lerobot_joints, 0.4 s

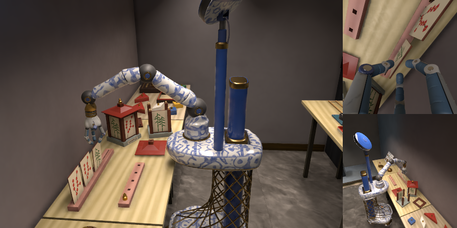R joints -17 44 -3 71 2 64 13, 610 148 196, 1 0 -100, 100 0 1, 30, tips 0 -23 147, 20 11 147, -20 11 147. Torso joints 578. Base. Camera 6 1474 920, 12 -91 -39, -99 -12 -3
{"j1.pos": -17.0, "j2.pos": 44.2, "j3.pos": -3.2, "j4.pos": 71.4, "j5.pos": 2.5, "j6.pos": 64.1, "j7.pos": 13.4, "grip.pos": 21, "thumb_x.pos": 0.0, "thumb_y.pos": -23.1, "thumb_z.pos": 146.6, "index_x.pos": 20.0, "index_y.pos": 11.3, "index_z.pos": 146.7, "middle_x.pos": -20.0, "middle_y.pos": 11.4, "middle_z.pos": 146.7, "t1.pos": 578.1, "forward.pos": 0.0, "left.pos": 0.0, "turn_left.pos": 0.0}

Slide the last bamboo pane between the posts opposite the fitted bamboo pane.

{"j1.pos": -16.7, "j2.pos": 46.0, "j3.pos": -3.1, "j4.pos": 72.6, "j5.pos": 2.5, "j6.pos": 61.1, "j7.pos": 13.1, "grip.pos": 21, "thumb_x.pos": 0.0, "thumb_y.pos": -23.1, "thumb_z.pos": 147.3, "index_x.pos": 20.5, "index_y.pos": 11.4, "index_z.pos": 146.3, "middle_x.pos": -20.5, "middle_y.pos": 11.5, "middle_z.pos": 146.3, "t1.pos": 578.1, "forward.pos": 0.2, "left.pos": -0.2, "turn_left.pos": 0.0}
